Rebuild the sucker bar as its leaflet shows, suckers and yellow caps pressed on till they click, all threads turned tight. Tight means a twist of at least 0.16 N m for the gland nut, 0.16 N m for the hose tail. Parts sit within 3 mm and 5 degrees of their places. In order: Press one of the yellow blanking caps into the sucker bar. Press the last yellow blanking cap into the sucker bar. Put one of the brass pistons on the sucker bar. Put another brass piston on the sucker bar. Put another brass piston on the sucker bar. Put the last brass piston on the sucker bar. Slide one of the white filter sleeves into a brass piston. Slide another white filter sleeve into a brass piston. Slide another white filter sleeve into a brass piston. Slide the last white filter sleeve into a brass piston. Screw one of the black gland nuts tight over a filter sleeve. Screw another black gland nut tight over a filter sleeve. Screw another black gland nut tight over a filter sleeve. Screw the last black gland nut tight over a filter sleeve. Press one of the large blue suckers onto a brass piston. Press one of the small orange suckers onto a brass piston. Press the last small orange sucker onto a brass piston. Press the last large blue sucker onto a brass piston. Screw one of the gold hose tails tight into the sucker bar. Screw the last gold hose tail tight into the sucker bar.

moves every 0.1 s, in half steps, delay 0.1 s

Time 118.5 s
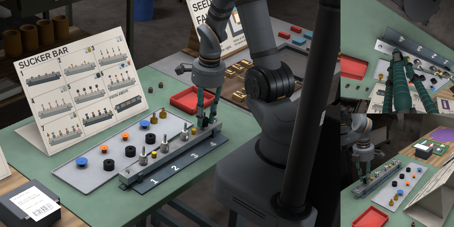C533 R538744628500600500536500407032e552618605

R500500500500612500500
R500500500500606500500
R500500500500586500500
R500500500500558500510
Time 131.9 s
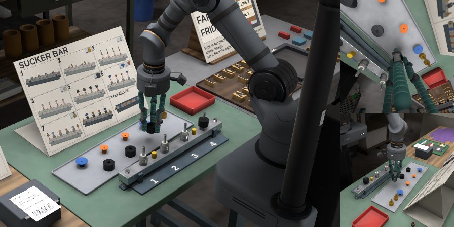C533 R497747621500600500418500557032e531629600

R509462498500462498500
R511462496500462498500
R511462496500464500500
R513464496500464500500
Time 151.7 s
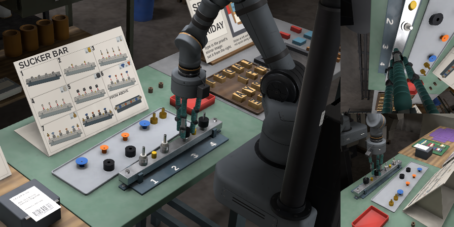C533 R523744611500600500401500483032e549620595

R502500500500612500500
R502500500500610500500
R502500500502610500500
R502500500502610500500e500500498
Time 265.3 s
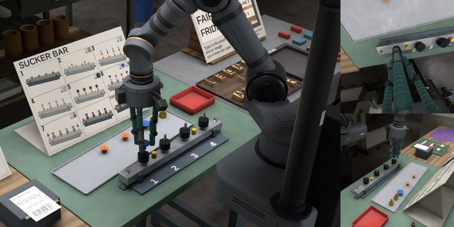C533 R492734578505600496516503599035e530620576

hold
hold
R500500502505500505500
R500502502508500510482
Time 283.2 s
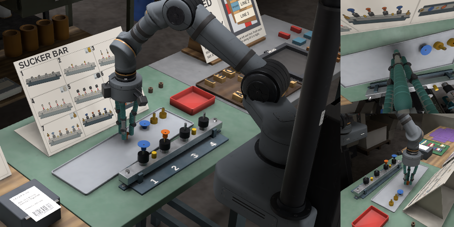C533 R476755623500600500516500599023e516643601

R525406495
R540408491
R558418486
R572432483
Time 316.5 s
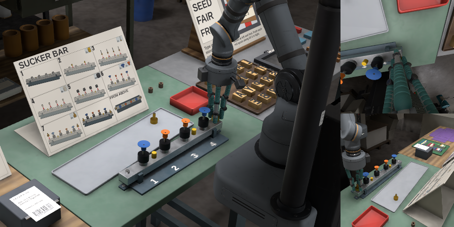C533 R549748640500600500525500597024e566625612

R502500500500610500500e502500500
R502500500500610500500
R502500500500610500500
R502500500500610500500
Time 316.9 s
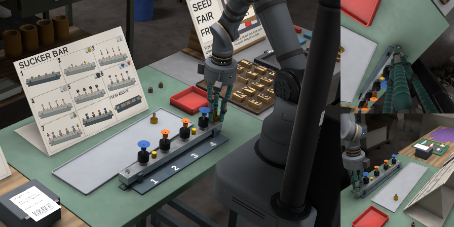C533 R549748639500600500588500548024e566625612

R502500500500612500500
R502500500500610500500
R502500500500610498500
R502500500500610498500
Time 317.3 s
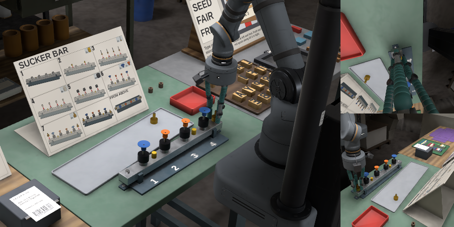C533 R549748639500600500595500468024e565624613

R502500500500612498500
R502500500500610498500
R502500498500610498500e498498498
R502500498500610498500
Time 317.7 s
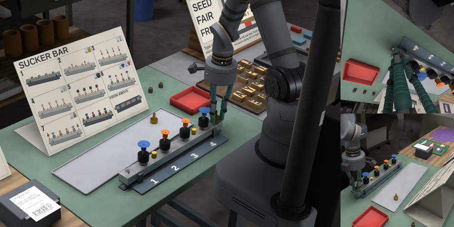C533 R549748640500600500541500409024e563624613

R502500498500612498500
R502500498500612498500
R502500498500606498500
R502500498500584498500
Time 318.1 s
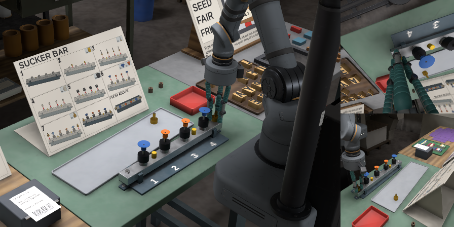C533 R549748640499600500460500408024e563623613

R502500498498558498510
R502500498498532498500
hold
hold
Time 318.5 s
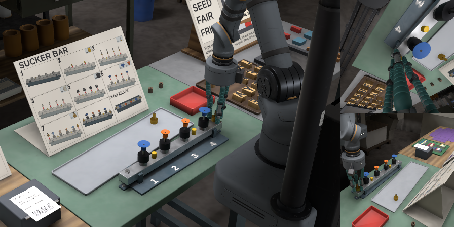C533 R549748639499600500424499435027e562623614

R498500502500494500500
R498500502500468500500
R500500500500436500500
R502500498500412500500
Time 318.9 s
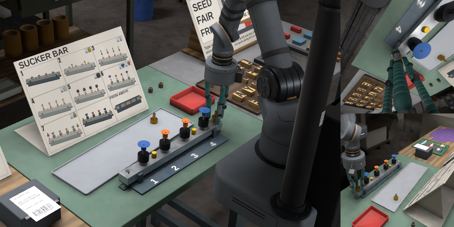C533 R549748640500600500429500429034e561623614

R502500500500396500500
R500500500500392500500
R500500500500390502500
R498498500500390502500
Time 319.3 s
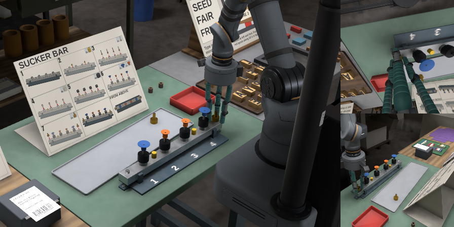C533 R549748639501600500484500401034e562623613

R500498500500390500500e513506496
R500500500500388500500
R502500500500388502500
R500500500498390502500
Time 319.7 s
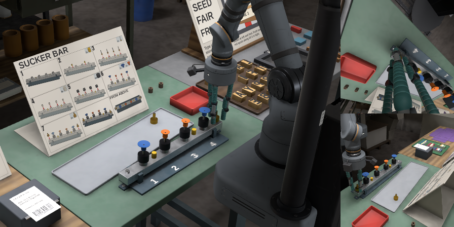C533 R549748639501600501569500428034e564624613

R500500502498390500500
R498500500500390500500
R500500500500390502500
R500500500500390500500
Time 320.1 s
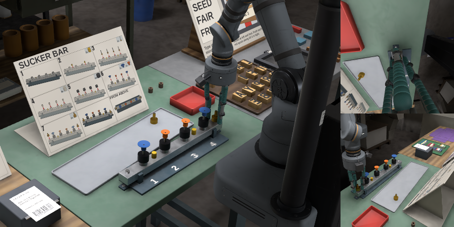C533 R549748639500600500600500503034e565625612

R500500500500390500500
R500500500498390500500
R502500500498390500500
R500500500500390500500
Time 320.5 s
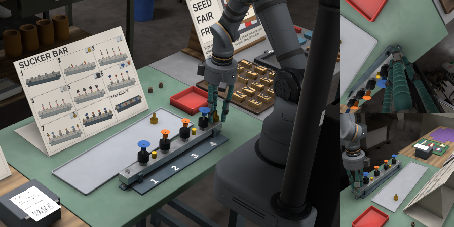C533 R549748639500600500566500575034e566625612

R500500500500390500500
R500500500500390500500e509506496
R500500500498390500500
R502500500498390500500
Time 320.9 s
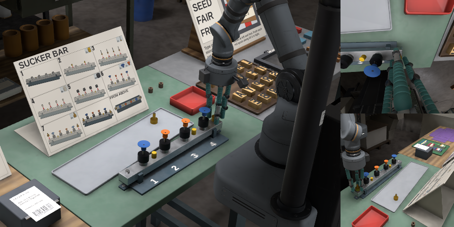C533 R549748639500600500500500600034e567626611

R500500502500390502500
R498500500500390502500
R500500500500388500500
R500500500500388500500
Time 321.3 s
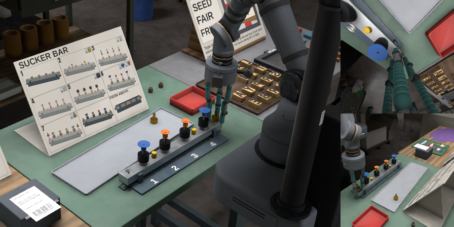C533 R549748639500600500420500560034e568626611

R500500500500394500500
R500500500500416500500
R500500500500442500500
R500500500500468500500
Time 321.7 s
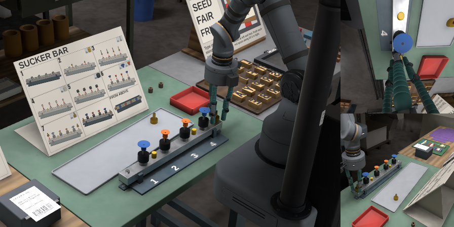C533 R549748639500600500400500495034e568626611

hold
hold
R500500500500502500481
hold
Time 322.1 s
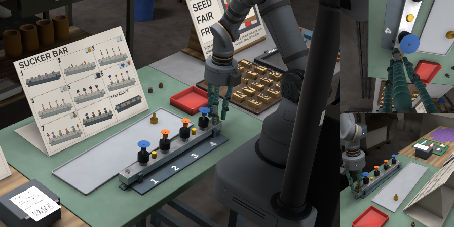C533 R549748639500600500403500475034e568626611

R500500500500500500500
hold
hold
hold
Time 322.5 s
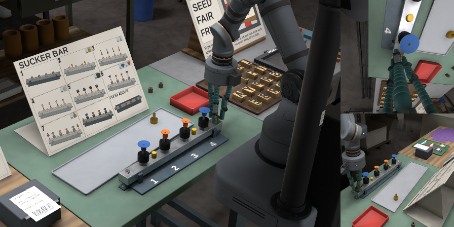C533 R549748640500600500403500476026e568626611

hold
hold
hold
hold
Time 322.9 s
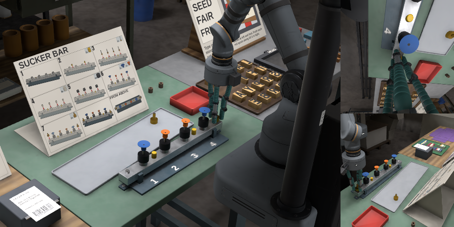C533 R549748639500600500403500476024e568626611

R502500500500532500500
R502500500500566500500
R502500500500592500500
R502500500500604500500e504504499
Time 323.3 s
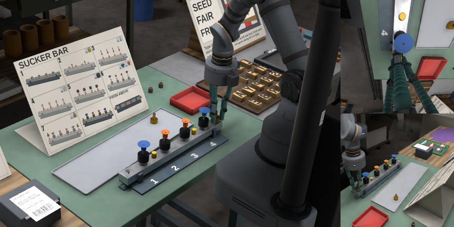C533 R549748639500600500400500499024e568626611

R502500500500608498500
R502500500500610500500
R502500500500610500500
R502500500500610498500
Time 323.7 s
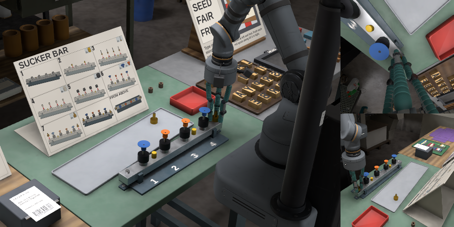C533 R549748639499600500429500571024e568626611

R502500500500610498500
R502500500500612498500
R502500500500610498500
R502500498500610498500
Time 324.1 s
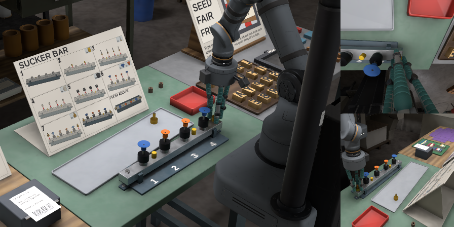C533 R549748640500600500504500600024e567626612

R502500498500612498500
R502500498500612498500
R502500498498610500500
R502500498498610500500
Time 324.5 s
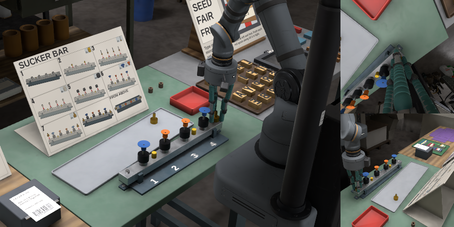C533 R549748640500600501576500565024e566625612

R502500498498610498500e498502502
R502500498498610498500
R502500498500610500500
R502500498500612500500
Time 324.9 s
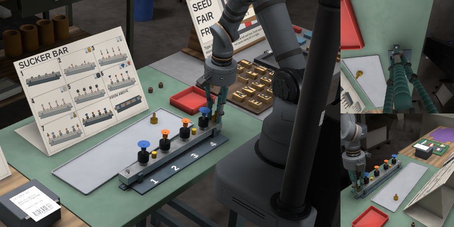C533 R549748640500600500600500498024e565625612

R502500498498612500500
R502500498500610500500
R502500498500610500500
R502500498498610500500
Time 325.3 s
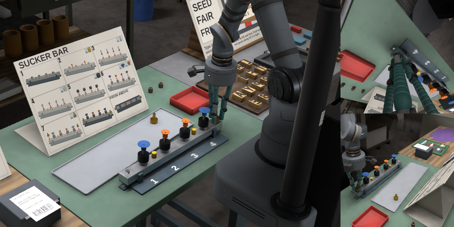C533 R549748640500600500566500425024e564624613

R502500498500610500500
R502500498500610500500
R502500498500610500500
R502500498500606500500
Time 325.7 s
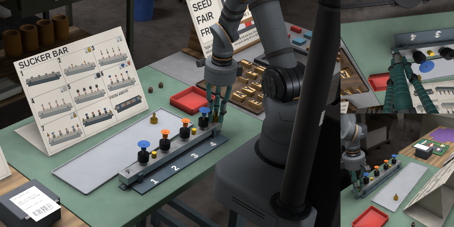C533 R549749640500600500480500402024e562623614

R502500498500586500500
R502500498500560500510e502502500
R502500498500530500500
R502500500500510500500
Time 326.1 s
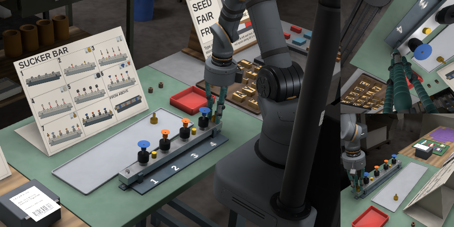C533 R549749640500600500425500433025e561623614

R498500502
R496500501500494500500
R498500500500468500500
R502500500500436500500
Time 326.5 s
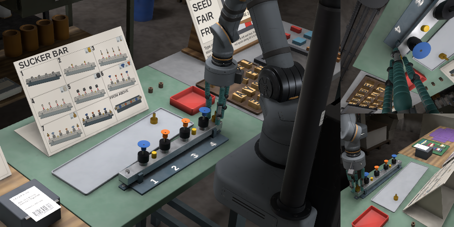C533 R549749639500600500423500437034e562623614

R502500500500410500500
R500500500500396500500
R498500500500392500500
R500500500500392502500
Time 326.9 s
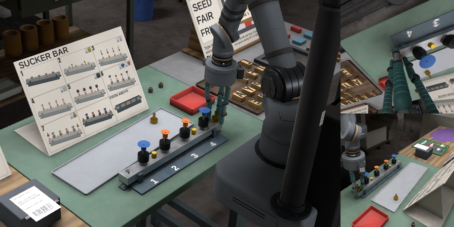C533 R549749639500600500474500403034e562623614

R500500500498390502500
R500500500498390500500
R500500500500388500500
R500500500500390502500
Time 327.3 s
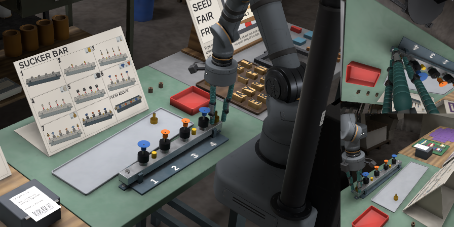C533 R549749639500600500553500415034e563624613

R500500500500390502500e513506496
R500500500500390500500
R502500500500390500500
R500500500498390500500
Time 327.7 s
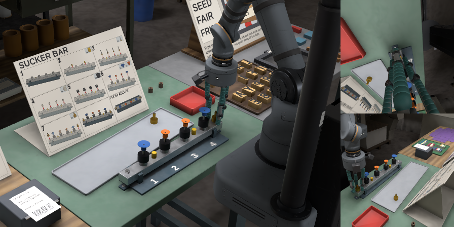C533 R549749639500600500598500482034e565625612

R500500500498390500500
R500500500500390500500
R500500500500390502500
R500500500500390500500
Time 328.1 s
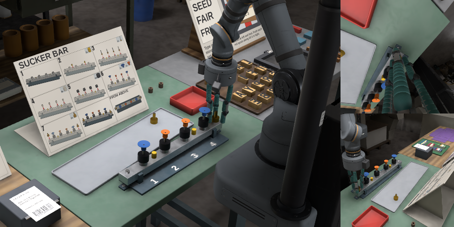C533 R549749639500600500580500560034e566625612

R500500500500390500500
R500500500498390500500
R500500500498392500500
R500500500500390500500
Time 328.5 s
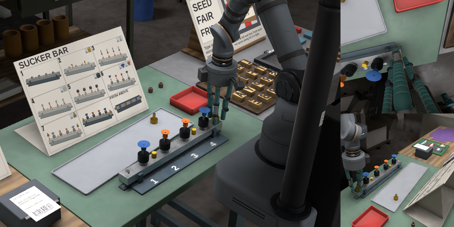C533 R549749639500600500511500599034e567626612

R500500500500388500500
R500500500500388500500e509506496
R500500500500388500500
R502500500500390500500
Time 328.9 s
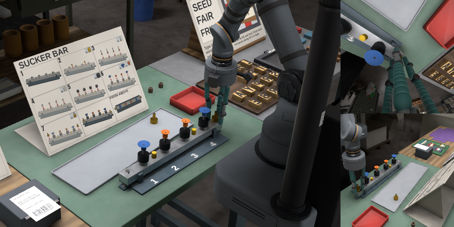C533 R549749639500600500434500575034e568626611

R500500502498390500500
R498500500498394500500
R500500500500414502500
R500500500500442502500
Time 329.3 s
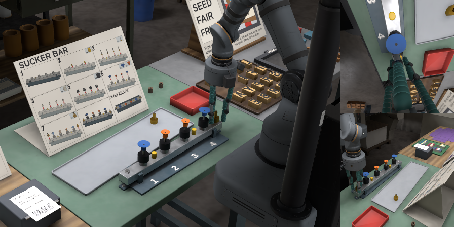C533 R549749639500600500400501503034e568627611

R500500500500470500500
hold
hold
R500500500500500500481
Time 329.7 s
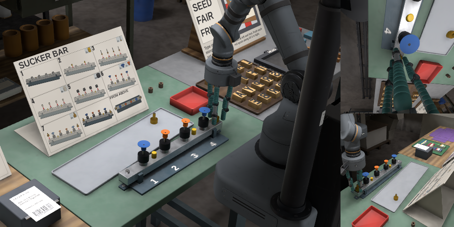C533 R549749640500600500403500476034e568627611

hold
hold
R500500500
hold
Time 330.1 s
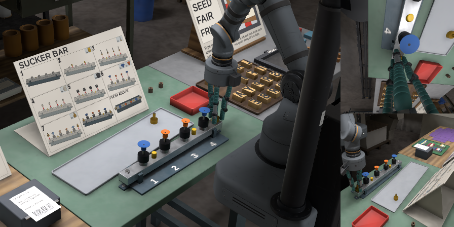C533 R549749640500600500403500476026e568627611

hold
hold
hold
hold
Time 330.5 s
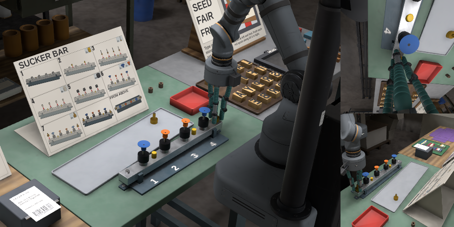C533 R549749640500600500403500476024e568627611

hold
R502500498500532500500
R502500498500566500500
R502500498500592500500
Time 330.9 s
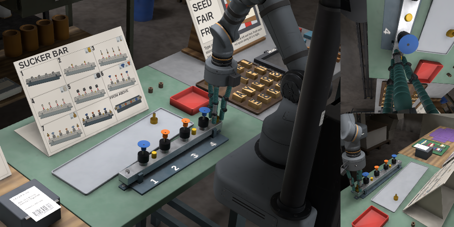C533 R549749640500600500401500484024e568627611

R502500498500604500500
R502500498500610500500
R502500498500612500500e502498498
R502500500500614498500
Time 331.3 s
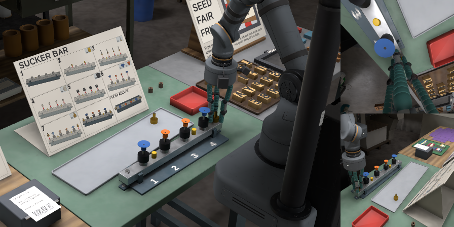C533 R549749640500600500416500554024e568626612

R502500500500612498500
R502500500500610500500
R502500500500612500500
R502500500500612498500
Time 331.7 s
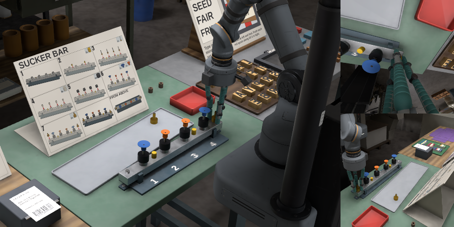C533 R549749639500600500483500599024e567626612

R502500500500612500500
R502500500500610500500e502500500
R502500500500610498500
R502500500500610498500
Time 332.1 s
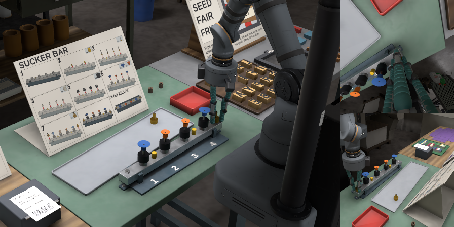C533 R549749639500600500561500579024e566626612

R502500500500610498500
R502500500500610498500
R502500500500612498500
R502500498500612498500
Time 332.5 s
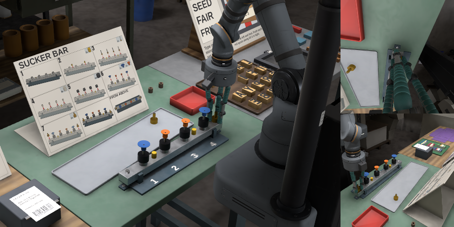C533 R549749640500600500598500519024e565625613

R502500498500610498500
R502500498500610498500
R502500498500610498500e498500500
R502500498500610498500
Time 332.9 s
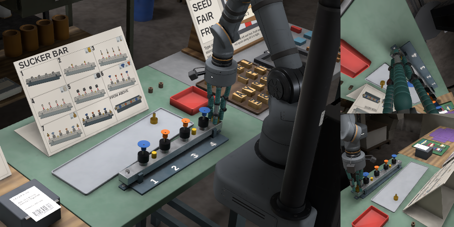C533 R549749640499600500574501432024e564624613

R502500498500610498500
R502500498498610498500
R502500498498610498500
R502500498498610498500
